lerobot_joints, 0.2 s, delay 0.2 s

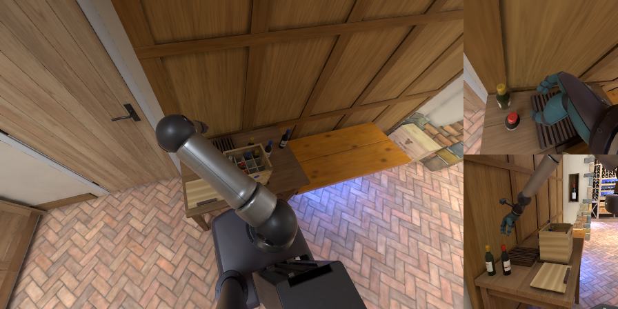R joints -39 66 -32 81 30 5 42, 693 175 237, 16 26 -95, 85 -53 0, 48, tips 15 15 124, 23 78 126, 6 78 126, -10 40 66, -21 39 60. Torso joints 878. Base. Camera 11 137 991, 53 -15 -84, -26 -97 0
{"j1.pos": -39.1, "j2.pos": 65.9, "j3.pos": -31.8, "j4.pos": 81.2, "j5.pos": 30.5, "j6.pos": 4.8, "j7.pos": 42.0, "grip.pos": 50, "thumb_x.pos": 15.3, "thumb_y.pos": 15.3, "thumb_z.pos": 124.0, "index_x.pos": 23.3, "index_y.pos": 78.0, "index_z.pos": 125.8, "middle_x.pos": 6.4, "middle_y.pos": 77.9, "middle_z.pos": 125.6, "ring_x.pos": -9.8, "ring_y.pos": 40.5, "ring_z.pos": 66.2, "little_x.pos": -21.4, "little_y.pos": 38.7, "little_z.pos": 59.8, "t1.pos": 878.2, "forward.pos": 0.0, "left.pos": 0.0, "turn_left.pos": 0.0}

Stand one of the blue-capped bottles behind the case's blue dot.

{"j1.pos": -21.1, "j2.pos": 70.8, "j3.pos": -5.8, "j4.pos": 63.1, "j5.pos": 17.6, "j6.pos": 3.2, "j7.pos": 25.0, "grip.pos": 50, "thumb_x.pos": 15.3, "thumb_y.pos": 15.4, "thumb_z.pos": 124.0, "index_x.pos": 23.3, "index_y.pos": 77.9, "index_z.pos": 125.8, "middle_x.pos": 6.5, "middle_y.pos": 78.0, "middle_z.pos": 125.6, "ring_x.pos": -9.8, "ring_y.pos": 40.5, "ring_z.pos": 65.6, "little_x.pos": -21.2, "little_y.pos": 38.7, "little_z.pos": 59.8, "t1.pos": 878.2, "forward.pos": 0.1, "left.pos": -0.1, "turn_left.pos": 0.0}
